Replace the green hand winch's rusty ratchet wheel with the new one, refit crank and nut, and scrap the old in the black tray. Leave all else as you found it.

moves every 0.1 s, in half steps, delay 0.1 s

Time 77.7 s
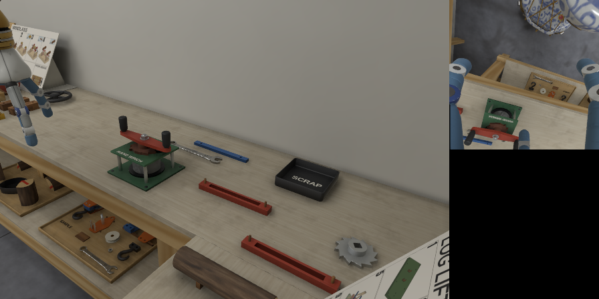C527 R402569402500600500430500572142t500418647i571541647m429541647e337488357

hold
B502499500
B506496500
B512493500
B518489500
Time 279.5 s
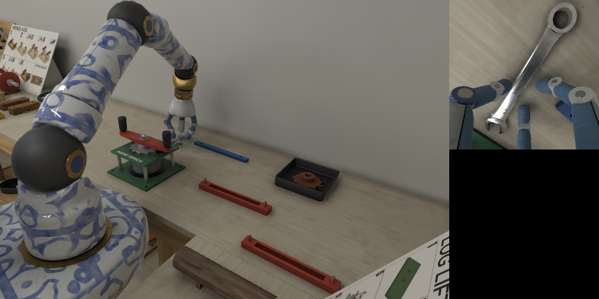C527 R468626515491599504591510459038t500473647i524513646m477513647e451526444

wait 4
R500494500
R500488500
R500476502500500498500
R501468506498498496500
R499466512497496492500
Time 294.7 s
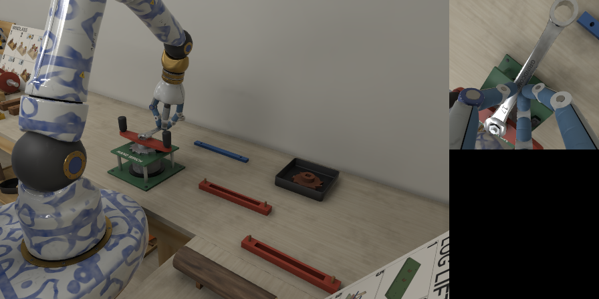C527 R461602482480597512585523452003t500481646i507501646m497501645e444497412

hold
R504500498500502500500
hold
hold
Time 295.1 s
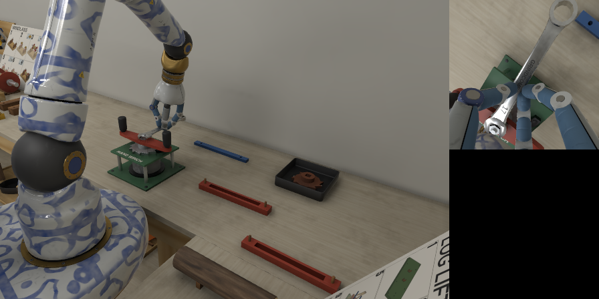C527 R461602482480597512584523451003t500481646i507501646m497501645e444497412

hold
R504498498500502498500
R506498495500506498500
R506498495500508498500
R506500495500508500500
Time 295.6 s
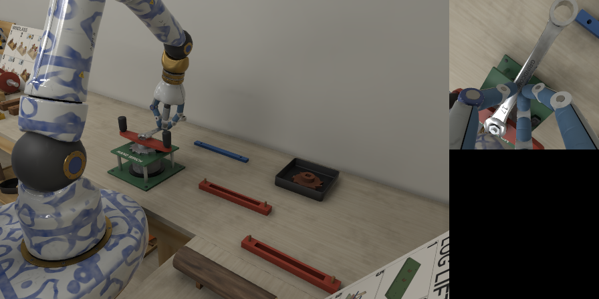C527 R461602482481597513583523449003t500481646i507501646m497501645e444497412

R506500495500506500500
R507498495500506500500
hold
R504498498500502498500
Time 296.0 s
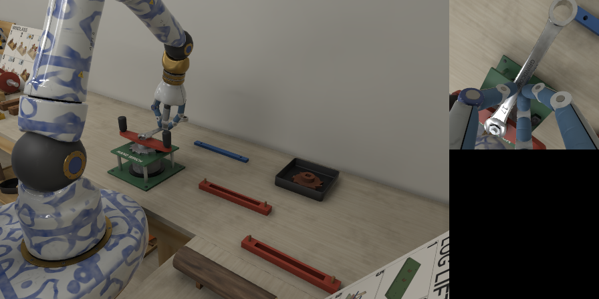C527 R462602481481597514581523446003t500481646i507501646m497501645e444496411

hold
hold
hold
R506500495500504500500
R507500493500508500500
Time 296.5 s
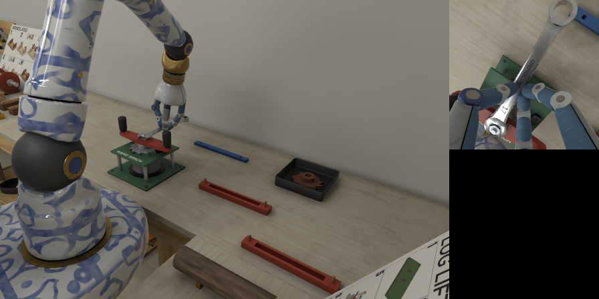C527 R462602481481597514581523446003t500481646i507501646m497501645e444496411

R509498493500512498500
R511498491500516498500
R511498489500516498500
R511500489500516500500
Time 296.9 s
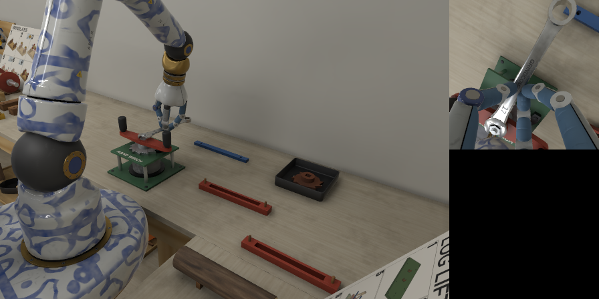C527 R463602480483597516576523439003t500481646i507501646m498501645e443495410

R511500489500516500500
R511498489498516498500
R511498489498514498500
R509498489500512498500
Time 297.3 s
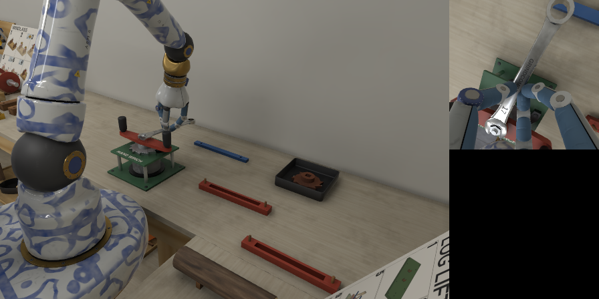C527 R464602479484597517569523431004t500480646i508500646m498501645e443495408

R511498489500512498500
R509498489498510498500
hold
hold
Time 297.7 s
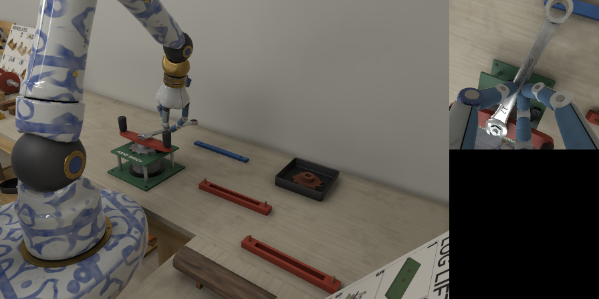C527 R465602478486597518564523427004t500480646i508500646m498500645e442494407

hold
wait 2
R507498493500504500500
R507500491500506500500
R509500489498508498500
